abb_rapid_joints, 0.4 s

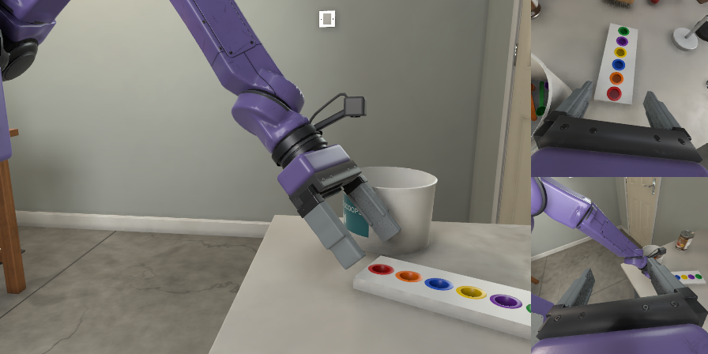R joints 139 66 72 141 98 30 10, 376 -14 343, 40 84 -38, 91 -42 2, 94. L joints 133 -10 11 99 134 -17 41, 620 51 50, 59 -38 -71, -53 -85 1, 91. Torso joints 673. Camera 543 -497 262, -8 97 -24, 100 8 -1
T_ROB_R: MoveAbsJ [139.3,65.9,71.8,141.2,97.9,30.0,10.3], vmax, fine, tool0;
T_ROB_R: g_MoveTo 94.0;
T_ROB_L: MoveAbsJ [133.2,-10.3,11.0,98.9,133.5,-17.5,41.5], vmax, fine, tool0;
T_ROB_L: g_MoveTo 91.0;
Set_torso [672.7];

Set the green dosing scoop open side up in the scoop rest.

T_ROB_L: MoveAbsJ [127.4,-13.7,8.5,93.6,137.4,-19.1,40.6], vmax, fine, tool0;
